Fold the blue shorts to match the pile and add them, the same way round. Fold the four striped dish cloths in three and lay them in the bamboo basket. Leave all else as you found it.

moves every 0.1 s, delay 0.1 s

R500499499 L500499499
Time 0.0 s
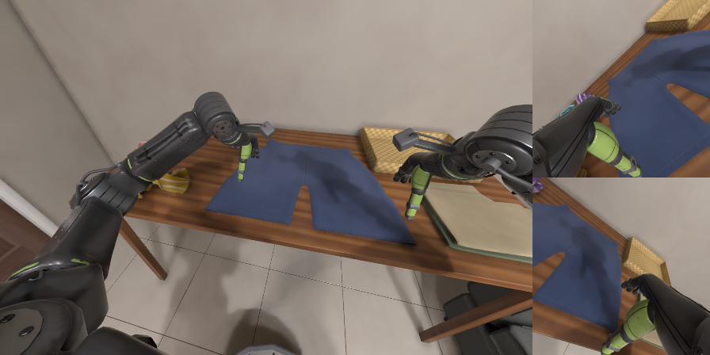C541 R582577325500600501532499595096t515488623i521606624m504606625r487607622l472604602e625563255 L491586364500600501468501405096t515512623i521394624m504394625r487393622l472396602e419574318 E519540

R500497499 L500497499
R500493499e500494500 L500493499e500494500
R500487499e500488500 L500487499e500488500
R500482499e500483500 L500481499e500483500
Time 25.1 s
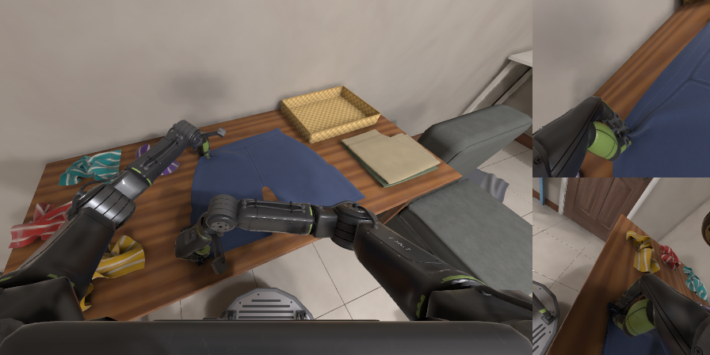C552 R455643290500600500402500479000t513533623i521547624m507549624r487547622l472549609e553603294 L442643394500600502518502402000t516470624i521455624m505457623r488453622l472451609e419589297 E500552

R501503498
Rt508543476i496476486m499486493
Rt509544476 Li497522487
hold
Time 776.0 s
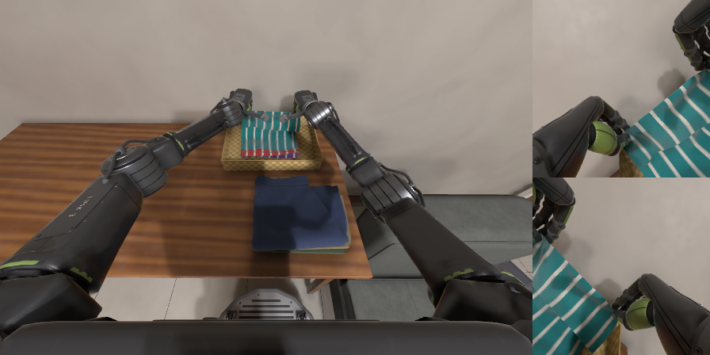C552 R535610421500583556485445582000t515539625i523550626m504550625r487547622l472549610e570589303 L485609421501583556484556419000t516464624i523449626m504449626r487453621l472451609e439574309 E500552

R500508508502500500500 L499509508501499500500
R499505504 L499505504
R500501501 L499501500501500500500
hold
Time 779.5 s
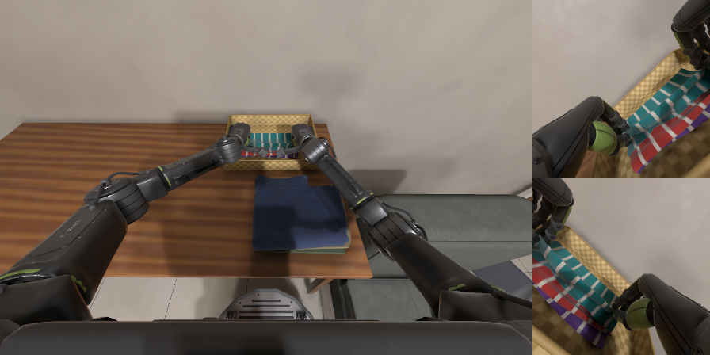C552 R534631399501588548485452587000t515539625i523550626m504550625r487547622l472549610e577606288 L483631399500587549484548414000t516464624i523448626m504449626r487453621l472451609e426588300 E500552

R500506494498500500500 L499505494
R500502497 L500502496499500500500
hold
hold
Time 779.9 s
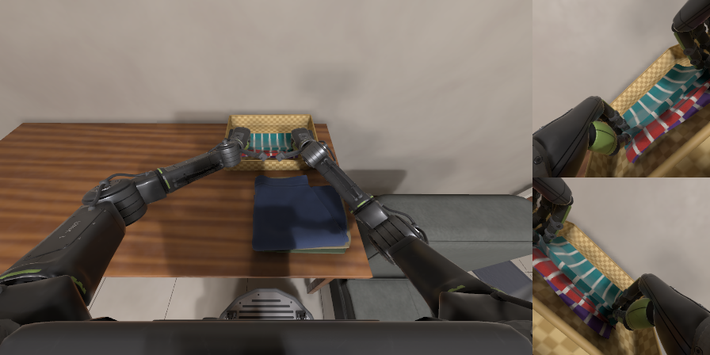C552 R534634397501589546485454588000t515539625i523550626m504550625r487547622l472549610e577607287 L483634397500588547484546413000t516464624i523448626m504449626r487453621l472451609e425588300 E500552

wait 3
R500499498t501515494i497493497m500498498r500503500l500503500 L500499498t501486495i498508497m500502498r500497501l500497500
Rt500503498i498503500m500506500r500511501l499509500 Lt500496498i498498499m500494499r500491501l499492500
R500499498t500493499i500511499m500513500r500513500l500515500 L499500498t500505500i499487501m500488500r499483502l500485500
R500499498t500490500i499515500m500513500r500514500 Lt500507501i499488500m500489500r500488500l500489500
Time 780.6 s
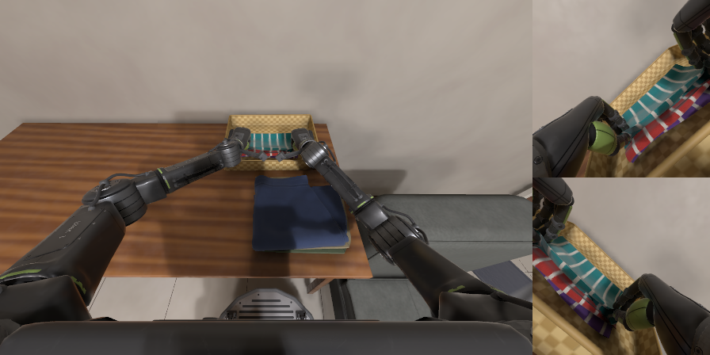C552 R533634396500589546485454588000t515539624i522553626m504553625r487554622l472555610e577607287 L483634397500588547484546413002t515463624i521447626m504445625r487447622l472446609e425588300 E500552

Rt500490501i499512500 L500499498t500508501i500491499r500492499l500493500
R500499498t500496500i499505500l501504500 Lt500504500i500497499l501495500
Ri500499500m500500501 L500498498t500501500
R500496497 L500495497
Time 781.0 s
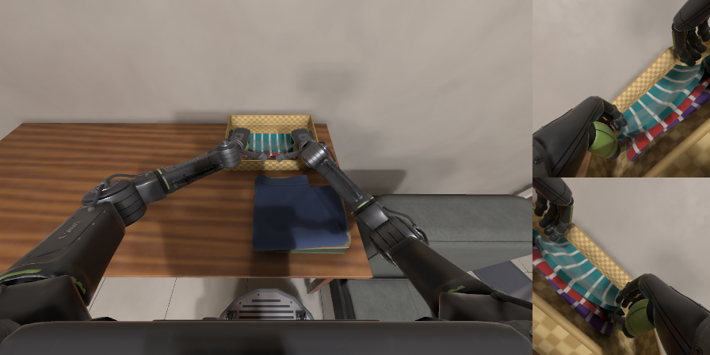C552 R534634396501589546485454588020t515530624i521565625m504564625r487565622l473566610e577607287 L483634396500588547484546413020t515470624i521436625m504436625r487436622l472435609e425589300 E500552

R500492496i500499500 L500492496i500501500
R500488494t500500501 L500488495
R500485493 L500485493
R500482492 L499482492
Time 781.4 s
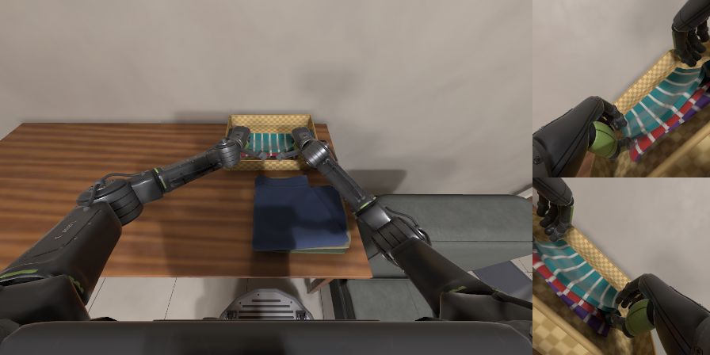C552 R533631394500589546485454588019t515530624i521564625m504564626r487565622l473567610e578607286 L483631395500588547484546413019t515470625i521436625m504436625r487436622l473433609e423588299 E500552

R500481491 L499481491
R500484492 L500484492
R500488494 L500488494
R500493497 L500493497
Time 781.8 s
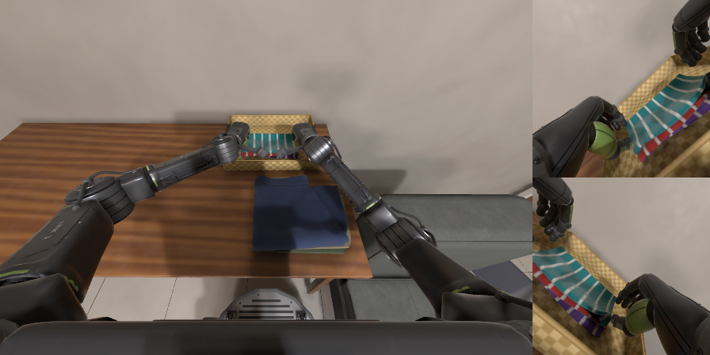C552 R533624391500589546485454588019t515530625i521564625m504564626r487565622l473567610e581607286 L483624392500588547484547413019t515470625i521437625m504436625r487436622l473433609e419586299 E500552

hold
L500499499
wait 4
L500499500
hold
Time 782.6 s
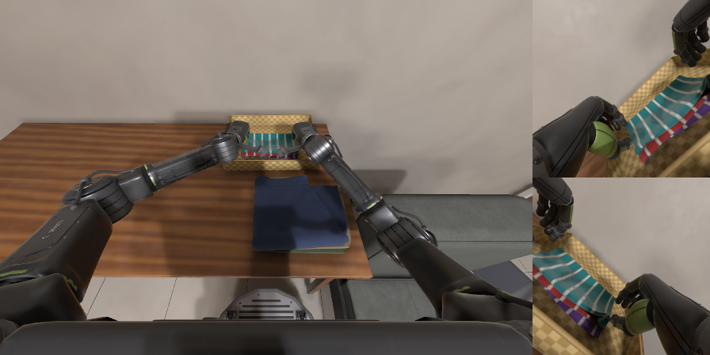C552 R533623391501589546485454588019t515530625i521564625m504564626r487565622l473567610e581607286 L483623391500588547484546413019t515470625i521437625m504436625r487436622l473433609e419585299 E500552

hold
hold
R500499500t500506500i500495500m500494500r501494499l500494500
R500501502498500500500
R499503506496500499500t500506500i500495500m500494500r500494500l500494500
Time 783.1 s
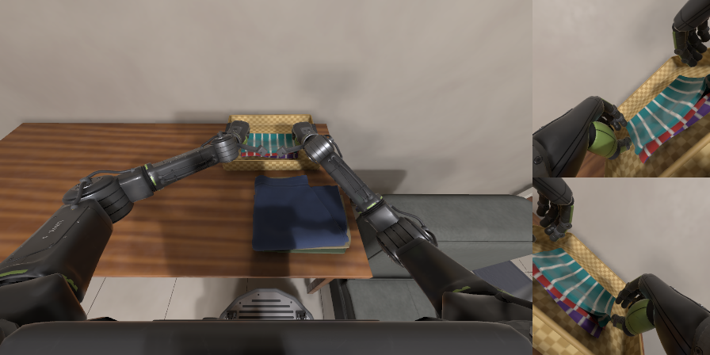C552 R533623391501589546485454588016t515531625i521563625m504562626r487563622l473565610e581607286 L483623392500588547484546413019t515470625i521437625m504436625r487436622l473433609e419585299 E500552

R498504508495500499500t500506500i500495500m500494500r500496500l500494500
R497505508494500499500t500505500i500495500m500494500r500495500l500494500
R497505508494500498500t500506500i500494500m500494500r500495500l500494499
R499503506496500499500t500503499i500497500m500499499r500495500
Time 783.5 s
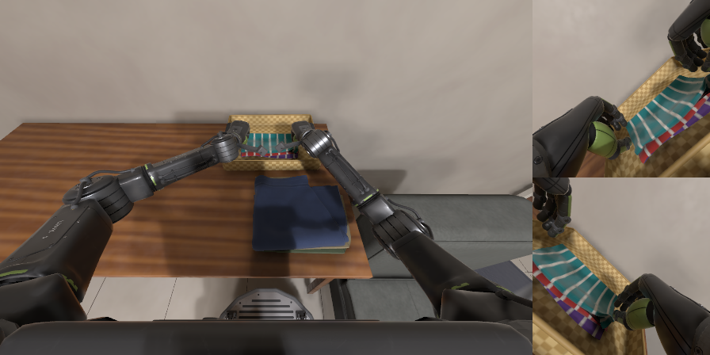C552 R533626394502592540485461591001t515539625i521556626m504554626r488556622l472556610e578604290 L483623392500588547484546413019t515470625i521437625m504436625r487436622l473433609e419585299 E500552

R499501503498500500500t500507498i500497499m500498499l500498500
R500500500499500500500t501513495i499494497m500496498
Rt502518493i499491496m500494498
Rt501509497i499495498m500497499
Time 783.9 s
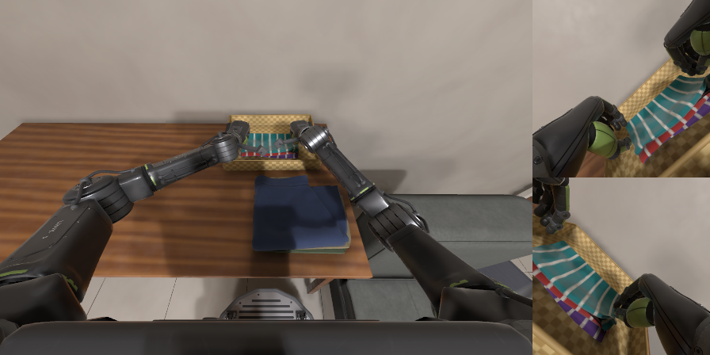C552 R532627396503593535484465592000t515544624i521553625m504551625r488551622l472553609e576602292 L483623391500588547484546413019t515470625i521437625m504436625r487436622l473433609e419585299 E500552

Rt501503499i500498499m500499499
L500499499
R500500499t501502499
R500501499m500499500
R500503499
R500504498
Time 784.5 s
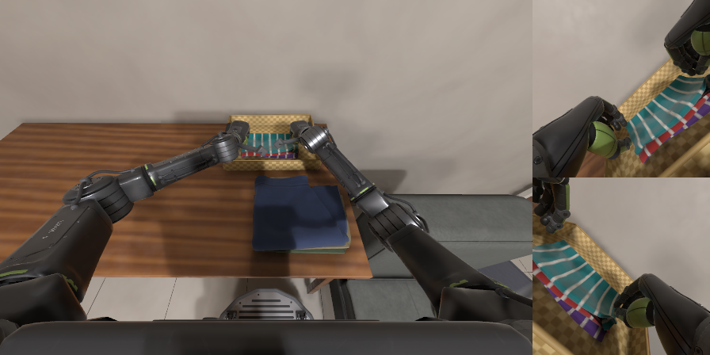C552 R532628396503593535484465592000t515543624i521554625m504550625r488551622l472553609e576602292 L483623391500588547484546413019t515470625i521437625m504436625r487436622l473433609e419585299 E500552

R500504497
R500504497
R500504498t501504499
R500505498
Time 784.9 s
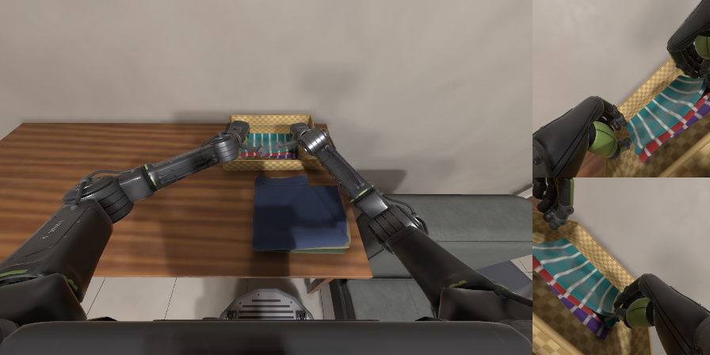C552 R532630396503593535484465592000t515543624i521554625m504550625r488551622l472553609e576603291 L483623391500588547484546413019t515470625i521437625m504436625r487436622l473433609e419585299 E500552

R500504497t501508498i499495499m501498499r500496500l500496500
R500504497t502514495i499491497m501496498
R500504497500500499500t502516493i499490496e502498501
R500504497e502499501
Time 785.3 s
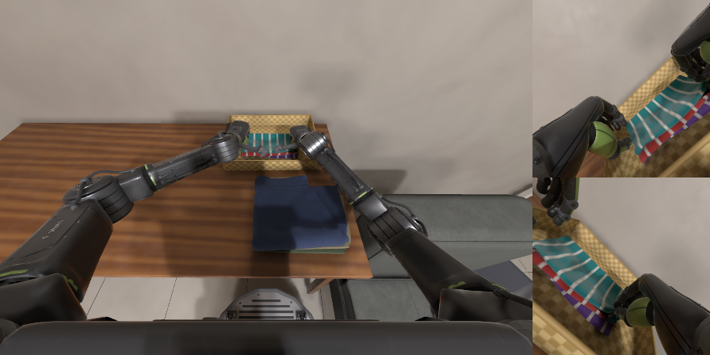C552 R532632395503593535484465592000t515545624i521554626m504550625r488548622l472550610e576604290 L483623391500588547484546413019t515470625i521437625m504436625r487436622l473433609e419585299 E500552

R501504497t502515494
R500504497
R500503497
R500504496
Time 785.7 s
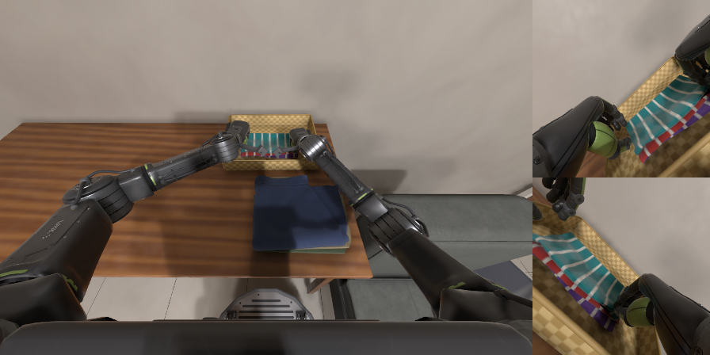C552 R532635394503594535484466593000t515546623i521554625m504550625r488547622l472549609e577604290 L483623391500588547484546413019t515470625i521437625m504436625r487436622l473433609e419585299 E500552

R500504496
hold
R500500499
hold
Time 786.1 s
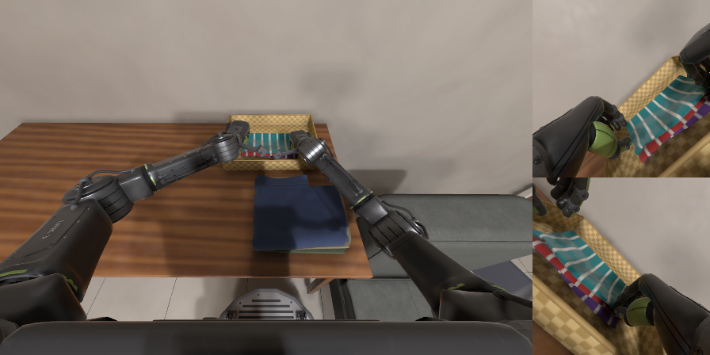C552 R532636393503594535484466593000t515546623i521554626m504550625r488547622l472549609e577605289 L483623392500588547484546413019t515470625i521437625m504436625r487436622l473433609e419585299 E500552

R500499499
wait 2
R500497499
R500494499
R500490499500500501500
R500488498
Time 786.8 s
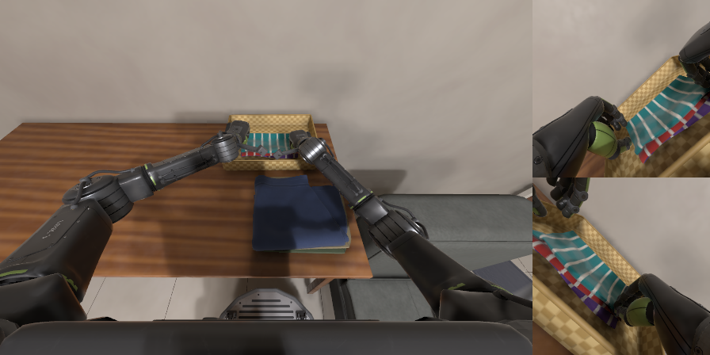C552 R532636393503594535484466593000t515546623i521554626m504550625r488547622l472549609e577605289 L483623392500588547484546413019t515470625i521437625m504436625r487436622l473433609e419585299 E500552

R500486498
R500485498
R501485497
R501485497
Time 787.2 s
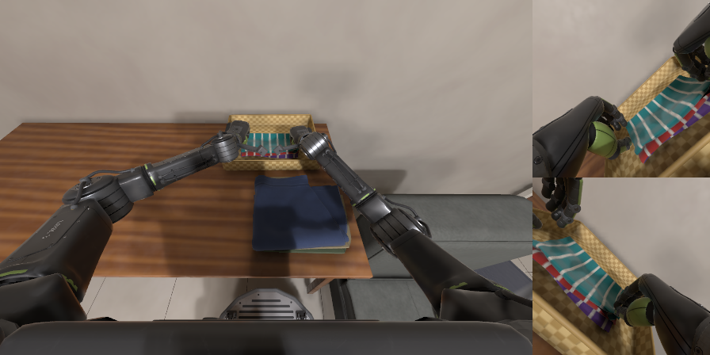C552 R532630393503594535484466593000t515546623i521554626m504550625r488547622l472549609e578604290 L483623392500588547484546413019t515470625i521437625m504436625r487436622l473433609e419585299 E500552

R501486498r500504500l500504500
R501486498t502511496i499492497
R501489497t501501499i500497499m500499499
R501493498t500500499i500498499
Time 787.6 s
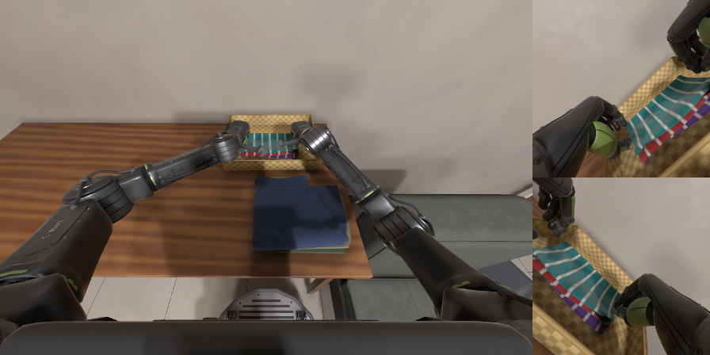C552 R533625392503594535484466593000t515546624i521554626m504550625r488550621l472551609e579603291 L483623392500588547484546413019t515470625i521437625m504436625r487436622l473433609e419585299 E500552

Rm499499500
R500498499
hold
hold
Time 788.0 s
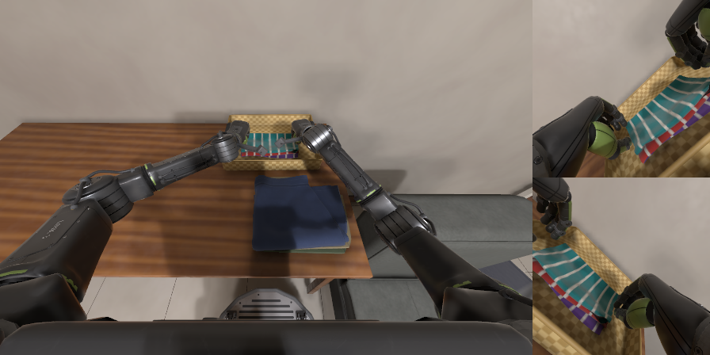C552 R533623392503594535484466593000t515544623i521554625m503550625r488551622l472553609e580602291 L483623392500588547484546413019t515470625i521437625m504436625r487436622l473433609e419585299 E500552

R501496497500499501500t500497501i501503501m500504501r499505502l499505501 L499496498t500512500i500488500m500488500r500488500l500488500
R503492495t499476504i501523504m500524504r498523505l496522502 L498493496500500499500t500524500i500476500m500477500r501481501l499478500
R506487493499499502500t500453502i501537503m500545503r499545502l498542497 L495488494499501498500t500533500i500467500m500471500r501472501l499472496e490490500
R507483490499498503500t501451498i499541498m501548498r500545498l501542492 L492485492498501497500t500529499i500471499m500474501r501473501l500478494e487489499
